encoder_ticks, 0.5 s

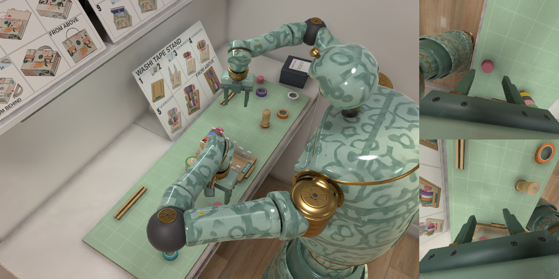R joints 108 41 -95 104 -119 107 -84, 501 -178 142, -1 0 -100, -92 -39 0, 60. L joints 106 49 -103 135 -125 97 -30, 367 175 84, 0 0 -100, 100 6 0, 60. Torso joints 252. Base. Camera 36 753 1048, 36 -58 -73, -85 -53 0
3276,2509,972,3231,690,3270,1088,60,3253,2600,873,3582,630,3151,1711,60,252,0,0,2048

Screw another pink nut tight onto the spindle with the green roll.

3277,2509,971,3231,690,3271,1088,60,3236,2607,867,3588,616,3145,1740,60,252,0,0,2048
